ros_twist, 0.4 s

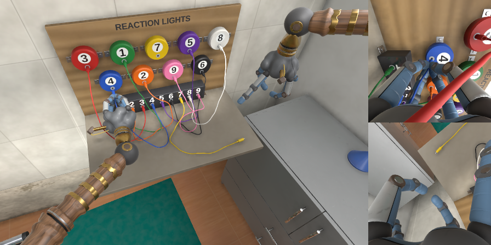R 674 -373 233, 0 0 -100, 99 17 0, 20, tips 0 -20 163, 143 0 161, 0 20 163, -146 0 158. L 901 205 152, 100 -1 0, 1 71 71, 0, tips 0 10 180, 13 0 181, 0 -10 181, -8 0 179. Base. Camera 169 184 821, 60 -24 -77, -33 -94 4

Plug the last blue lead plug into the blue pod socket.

right_twist: {linear: {x: 0.000, y: 0.000, z: 0.000}, angular: {x: 0.00, y: 0.00, z: 0.00}}
right_gripper: {position: 0.020}
right_thumb: {thumb_x: 0.000, thumb_y: 0.000, thumb_z: 0.000}
right_index: {index_x: 0.000, index_y: 0.000, index_z: 0.000}
right_middle: {middle_x: 0.000, middle_y: 0.000, middle_z: 0.000}
right_ring: {ring_x: 0.000, ring_y: 0.000, ring_z: 0.000}
left_twist: {linear: {x: 0.020, y: -0.002, z: 0.002}, angular: {x: 0.00, y: 0.00, z: 0.00}}
left_gripper: {position: 0.000}
left_thumb: {thumb_x: 0.000, thumb_y: 0.000, thumb_z: 0.000}
left_index: {index_x: 0.000, index_y: 0.000, index_z: 0.000}
left_middle: {middle_x: 0.000, middle_y: 0.000, middle_z: 0.000}
left_ring: {ring_x: 0.000, ring_y: 0.000, ring_z: 0.000}
cmd_vel: {linear: {x: 0.000, y: 0.000}, angular: {z: 0.000}}
